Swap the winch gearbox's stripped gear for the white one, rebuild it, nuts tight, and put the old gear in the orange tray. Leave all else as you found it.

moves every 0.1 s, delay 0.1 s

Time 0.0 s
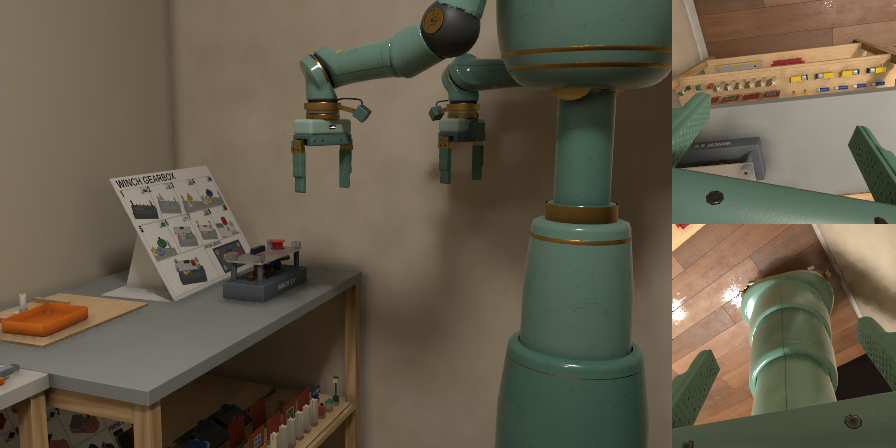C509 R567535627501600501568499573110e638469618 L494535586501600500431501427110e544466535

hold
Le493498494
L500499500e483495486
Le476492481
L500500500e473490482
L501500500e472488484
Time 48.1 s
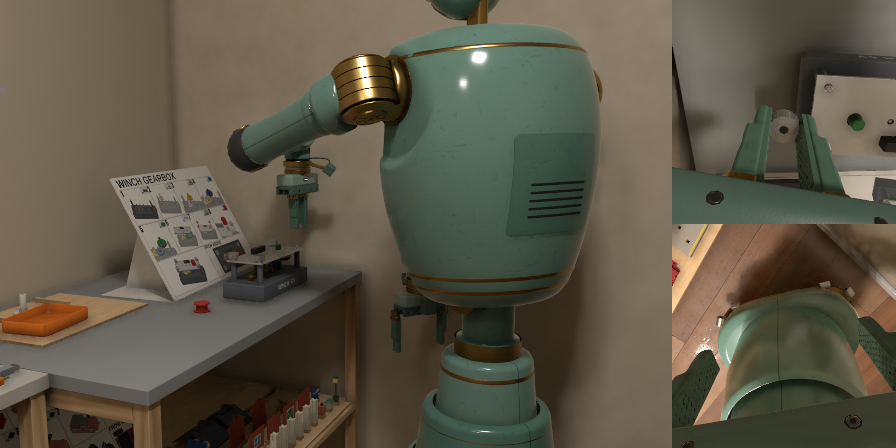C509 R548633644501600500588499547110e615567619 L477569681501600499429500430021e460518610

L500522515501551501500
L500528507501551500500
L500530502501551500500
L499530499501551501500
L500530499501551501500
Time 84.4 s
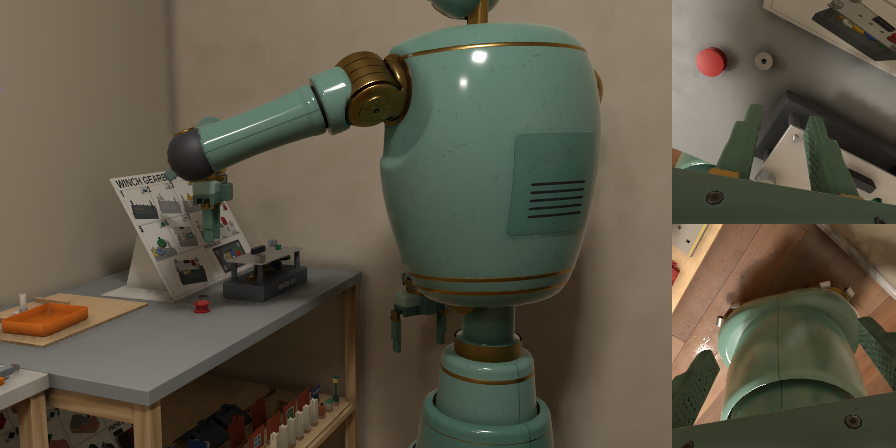C509 R548633644501600501588499547110e615567619 L434567631500600500523500597034e439517557

L528505542500555500500e515523543
L528505542500555500500e518522544
L529505542500555500500e520518543
L528505542501555500500e523514542
L528505541501555500500e526512541
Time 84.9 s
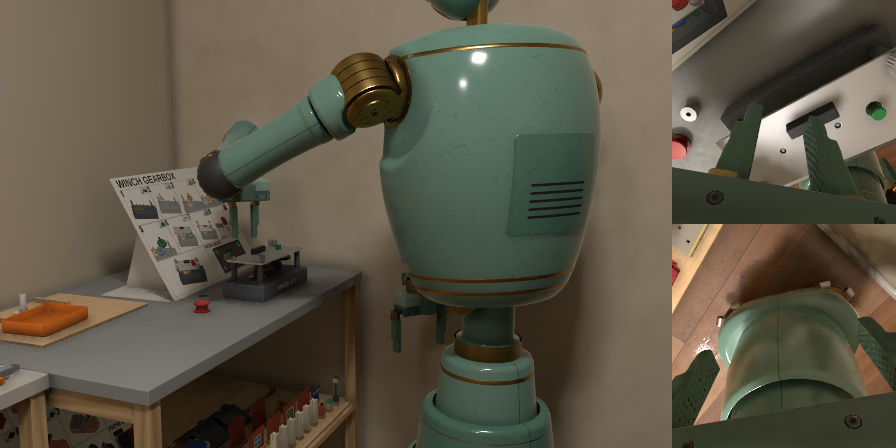C509 R548633644501600500588499547110e615568619 L449570654500600499596500528034e447527581

L527505540501554500500
L525506537501549500500
L520505530501540500500
L512503516501523500500
L504501505
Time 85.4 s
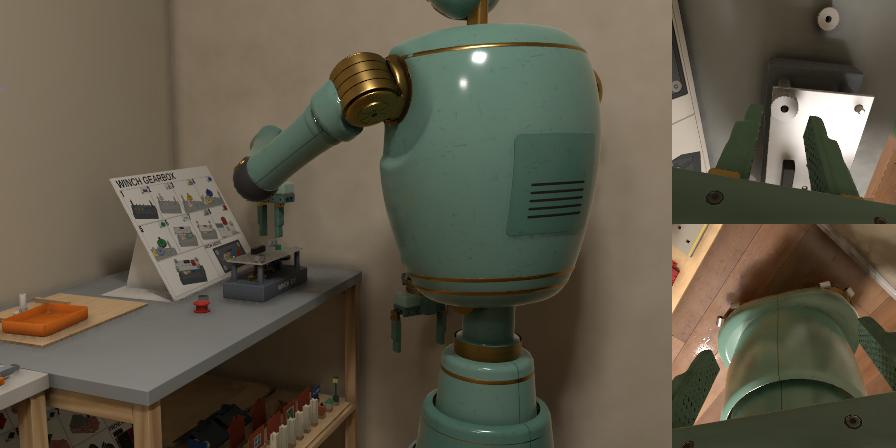C509 R548633644501600500588499547110e615568619 L462572674501600499582499443034e461531602

hold
hold
L499507500500501500500
L499513500500502500500
L500512500
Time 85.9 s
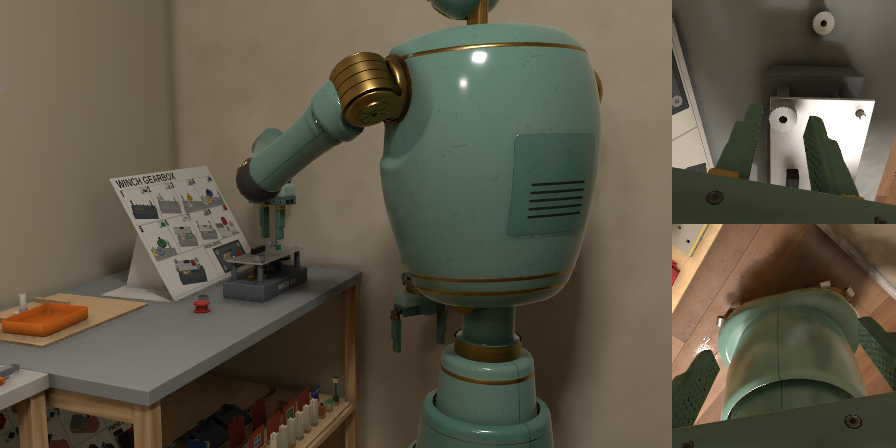C509 R548633644501600500588499547110e615567619 L462575674501600500581499441034e462532602

L500507499500501501466
L500503499
hold
hold
L500501500500496500500
L500501500500475500500
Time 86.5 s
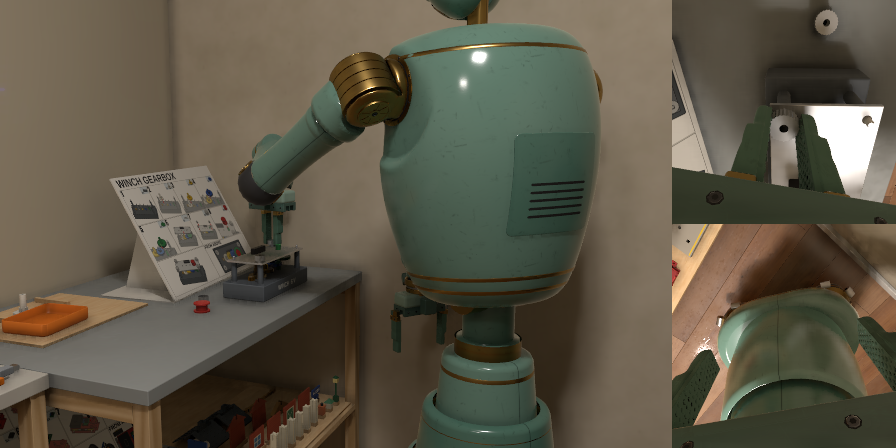C509 R548633644501600500588499547110e615567619 L462577674500600500580500440021e463533602

L500501500500452500500
L500501499500442500500e501502499
L500501499501440500500
L501501499500440500500
L501501499500440500500
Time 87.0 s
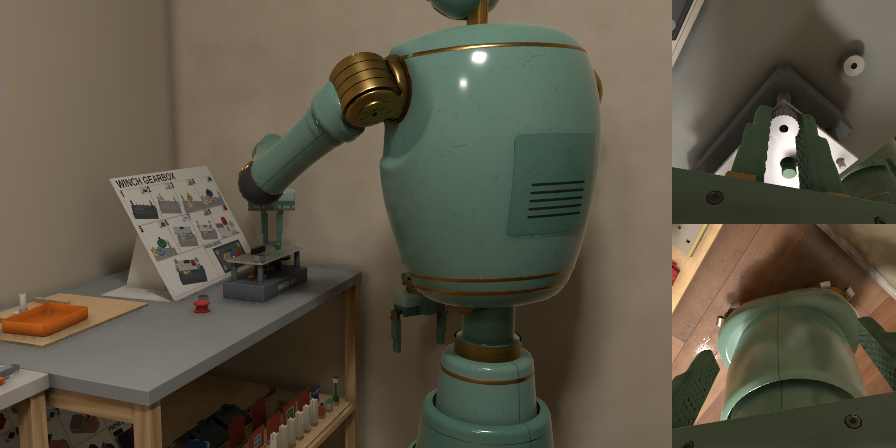C509 R548633644501600500588499547110e615568619 L462577674500600500596500528021e462533602

L501501500500440500500
L501501500500440500500
L501501500500440500500e502502500
L501501500500440499500
L501501500500440500500
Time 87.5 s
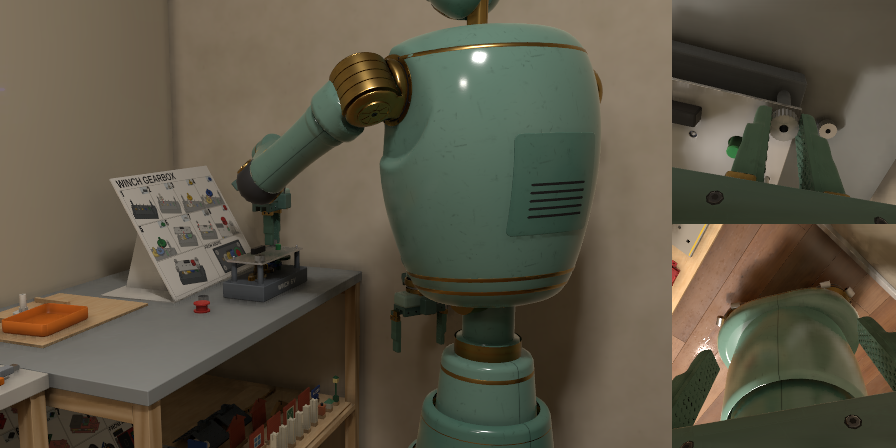C509 R548633644501600500588499547110e615568619 L462577674500600500528500596021e462533602

L501501500500440500500
L501501500500440500500
L501501500501440500500
L501501500501440500500
L501501500500440499500e502502500
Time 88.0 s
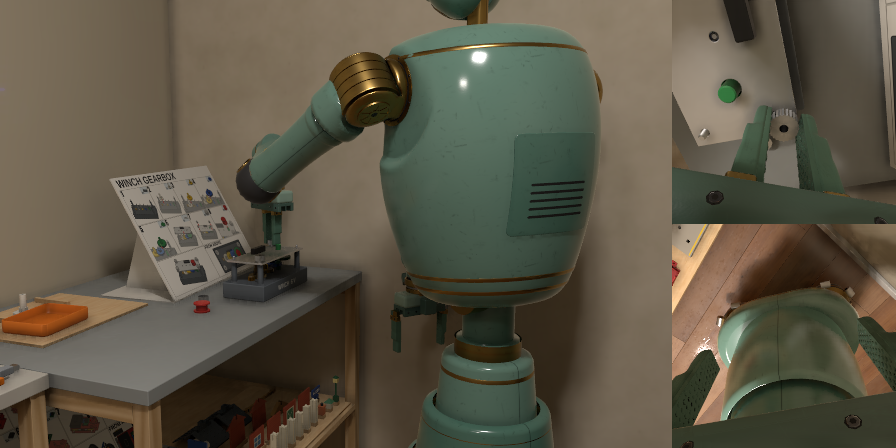C509 R548633643501600500588499547110e615568619 L462577674499600500419500559021e461532602

L501501500500440499500
L501501500500439500500
L501501500501440500500
L501501500501440500500
L500501500500440500500
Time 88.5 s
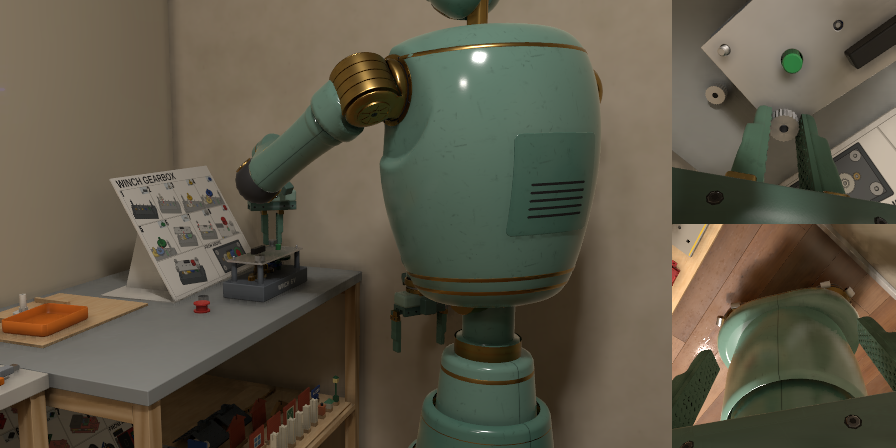C509 R548633644501600500588499547110e615567619 L462577674500600500412500453021e461532602

L500501500500440499500
L500501500500440499500e501501500
L500501500500440500500
L500501500500439500500
L500501500500443500500
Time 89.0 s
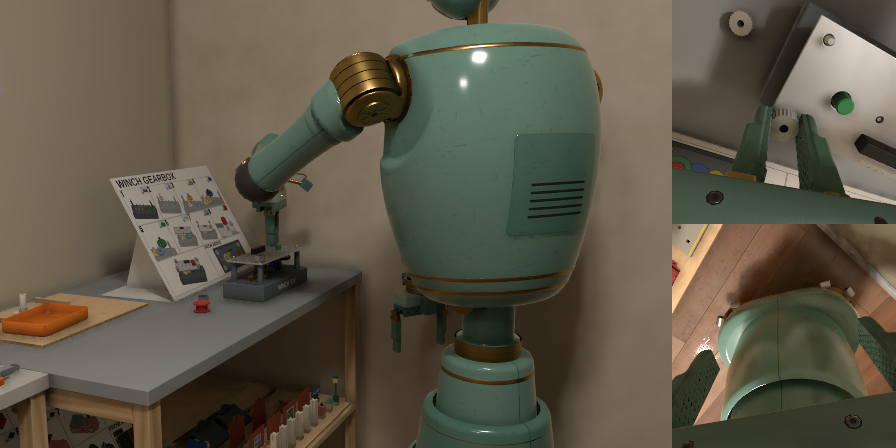C509 R548633644501600500588499547110e615567619 L462577674500600500493500400021e461531602

L500501500500465500500
L500501500500487500500
hold
hold
L500501500500500500513
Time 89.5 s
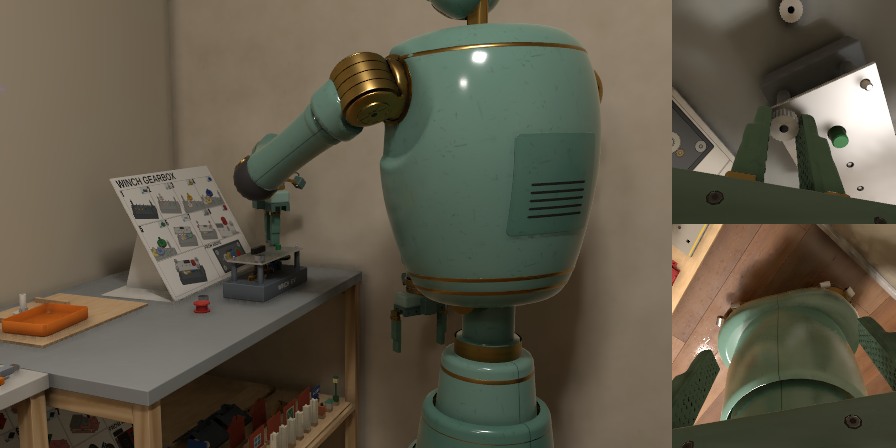C509 R548633644501600500588499547110e615567619 L462577674500600500545500411021e460531602

hold
hold
hold
L500499499500504500500
L500499499500525500500
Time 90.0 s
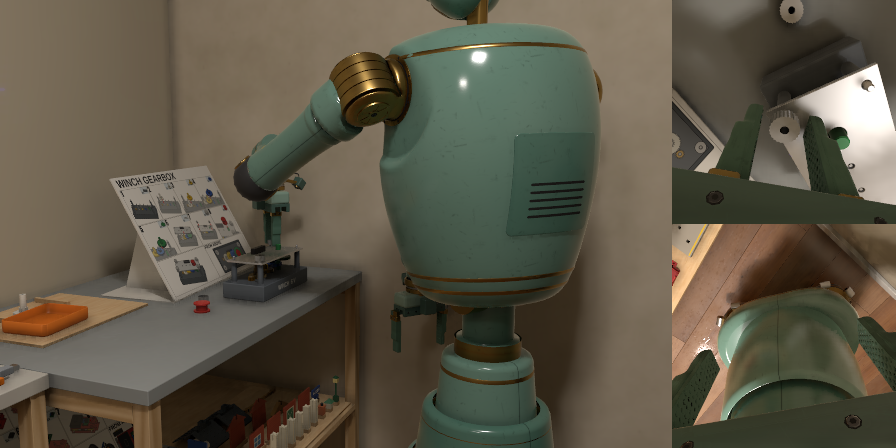C509 R548633644501600500588499547110e615567619 L462577674500600500545500411034e461531602

L500499500500547500500
L501500500500557500500
L501500500500559500500e503504500
L500500499500559500500
L500499500500559500500
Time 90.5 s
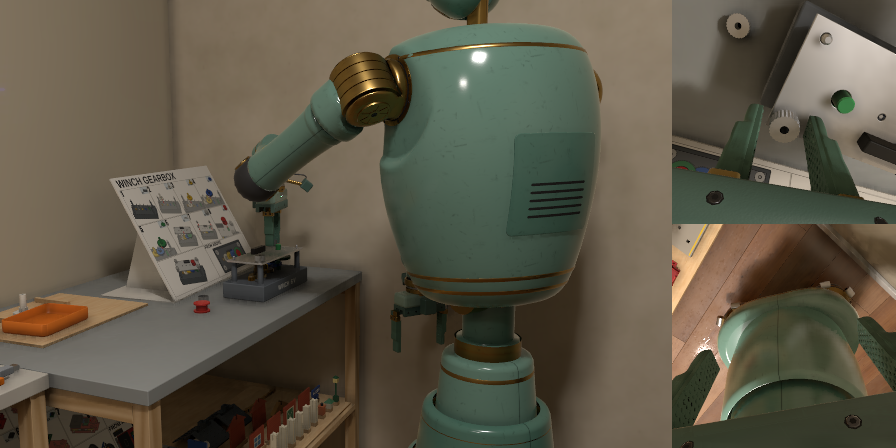C509 R548633644501600500588499547110e615568619 L462577674500600500467500406034e461532602

L500499500500560500500
L500500500500560500500
L500500500500559500500
L500500499500559500500
L500499499500560500500e503503500
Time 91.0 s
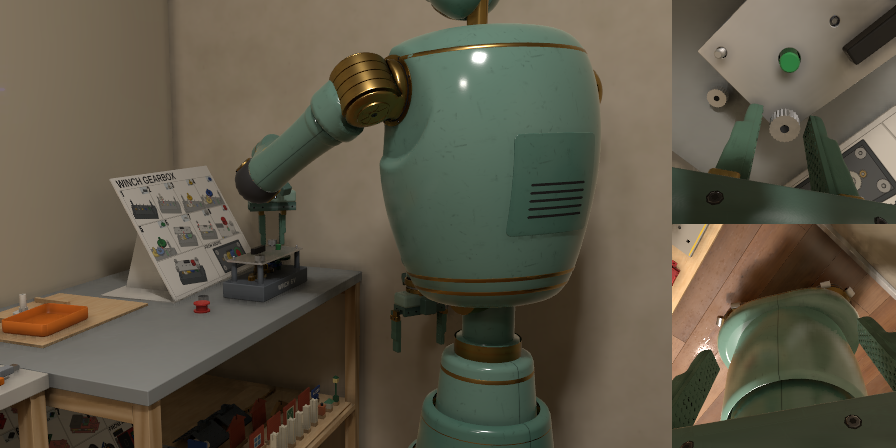C509 R548633644501600500588499547110e615568619 L462578674500600500400500500034e461532602

L500499500500559500500
L501500500500559500500
L501500500500559500500
L500500500500559500500
L500499500501560500500
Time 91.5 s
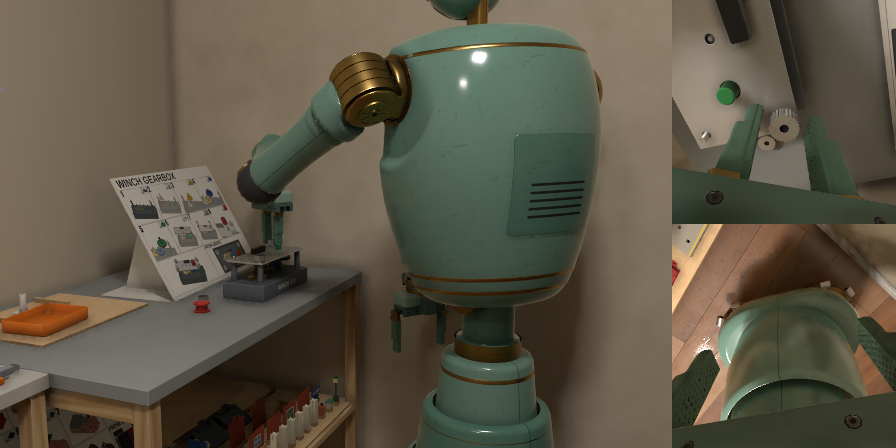C509 R548633644501600500588499547110e615568619 L462577674500600499447501585034e462533602

L501499500501560500500
L500500499500559500500
L500500499500559501500e503503500
L500500500500559500500
L501500500500559500500
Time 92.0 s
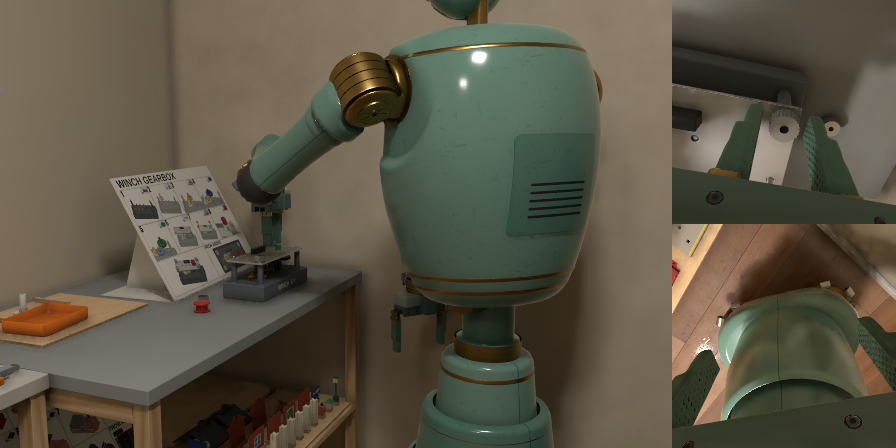C509 R548633644501600500588499547110e615567619 L462577674500600500553500585034e462533602

L500499500501555500466
L500499499500535500500
hold
L501499500500502500500
L500499500500496500500
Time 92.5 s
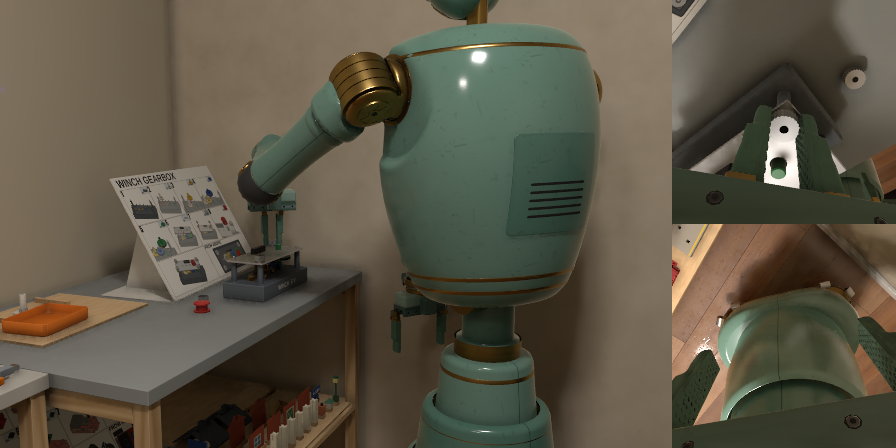C509 R548633644501600500588499547110e615567619 L462578674500600499597500525021e463533602

L500499500500475500500
L500499500500453500500
L500499500500442500500e501502500
L500499500500441500500
L501499500500441500500
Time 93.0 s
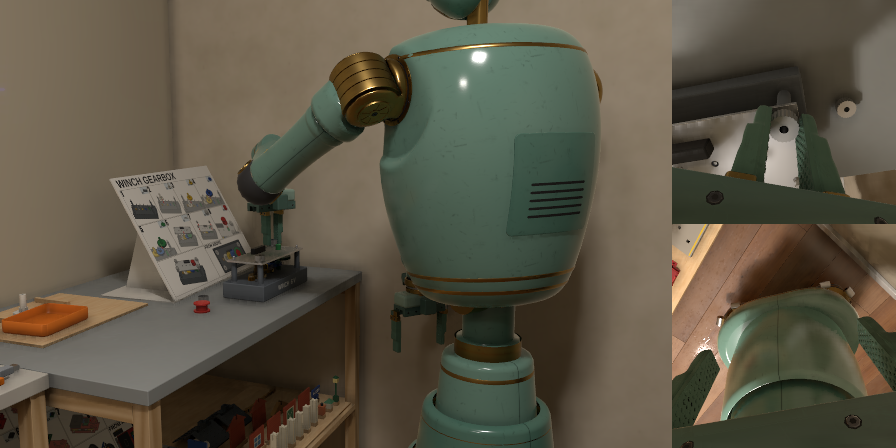C509 R548633644501600500588499547110e615568619 L462578674501600500567500575021e462533602

L501499500500440500500
L500499500500440500500
L500499500500441500500
L500499500500441500500
L500499500500441500500e502501501
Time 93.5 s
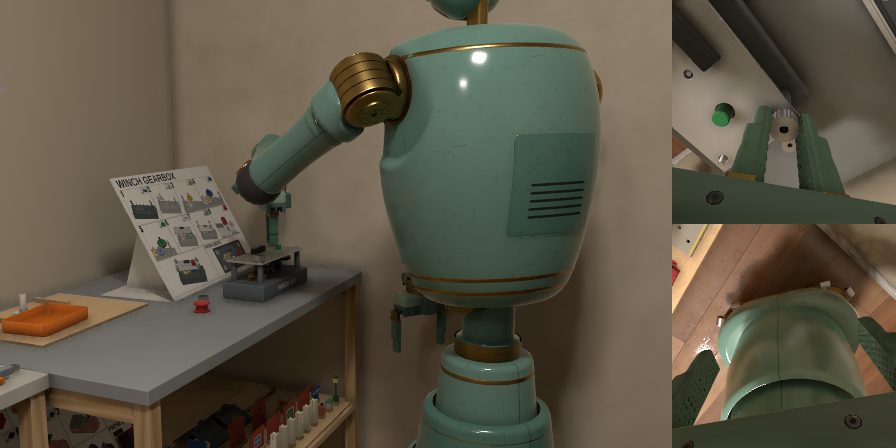C509 R548633644501600500588499547110e615568619 L462577674500600500452500588021e461532602

L501499500500441500500
L501499500500440500500
L501499500500440500500
L500499500500441500500
L500499500500441500500
